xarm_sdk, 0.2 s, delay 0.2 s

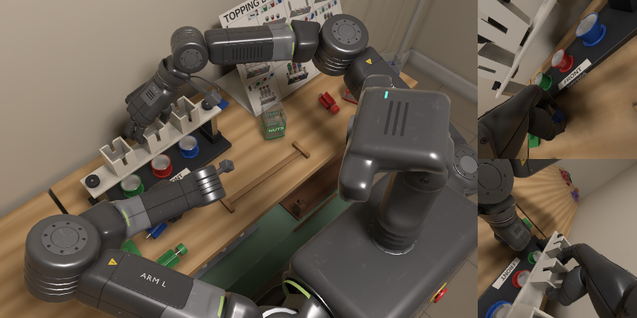R 554 118 187, 27 3 -96, -5 100 1, 48, tips 15 14 124, 24 77 126, 7 77 126, -10 43 56, -22 42 50. L 437 181 22, -5 26 -96, -98 -20 0, 10, tips 15 -30 124, 15 -65 125, 6 -44 74, -10 -40 65, -21 -40 59. Base. Camera -15 331 905, 43 -36 -83, -65 -76 -1
right.set_servo_cartesian([554.0, 118.1, 187.3, 179.1, 15.5, -177.6])
right.set_gripper_position(422)
right.move_thumb(14.8, 14.3, 124.3)
right.move_index(24.2, 77.0, 125.5)
right.move_middle(6.9, 76.9, 125.6)
right.move_ring(-9.8, 42.8, 55.6)
right.move_little(-21.9, 41.6, 50.5)
left.set_servo_cartesian([437.5, 180.5, 21.7, 179.8, 15.2, -78.8])
left.set_gripper_position(87)
left.move_thumb(14.9, -29.5, 124.1)
left.move_index(15.2, -65.1, 125.0)
left.move_middle(6.3, -43.5, 73.9)
left.move_ring(-9.5, -40.3, 65.5)
left.move_little(-20.8, -39.5, 59.0)
base.move(0.0, 0.0, 0.0)

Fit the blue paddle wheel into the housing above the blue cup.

right.set_servo_cartesian([553.8, 117.7, 180.3, 179.1, 15.5, -177.6])
right.set_gripper_position(294)
right.move_thumb(17.8, 43.3, 117.3)
right.move_index(23.1, 63.0, 123.0)
right.move_middle(6.0, 62.3, 121.6)
right.move_ring(-9.9, 43.0, 55.4)
right.move_little(-21.6, 41.5, 50.4)
left.set_gripper_position(0)
left.move_thumb(18.8, -62.9, 109.3)
left.move_index(21.3, -33.4, 110.8)
left.move_middle(6.3, -43.7, 68.8)
left.move_ring(-9.5, -40.2, 61.2)
left.move_little(-21.0, -39.5, 54.9)
